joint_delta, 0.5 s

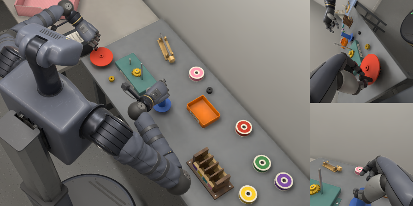R joints 18 39 -61 126 -27 -67 104, 479 -81 161, 50 40 -76, 86 -34 38, 21, tips 15 21 124, 15 72 125, 6 43 74, -10 40 66, -22 39 59. L joints 33 49 -36 69 104 -77 -116, 531 324 78, 31 -18 -93, 28 96 -9, 2, tips 16 -35 124, 16 -60 125, 6 -45 63, -10 -43 56, -22 -42 51. Torso joints 816. Base. Camera -386 -749 1732, 43 33 -84, 62 -79 0

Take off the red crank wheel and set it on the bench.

R500500500500499500500501t500500500i500500500m500500500r500500500l500500500 L508484498458496493472498t503482494i503519492m500500500r500500500l500500500 B500500500
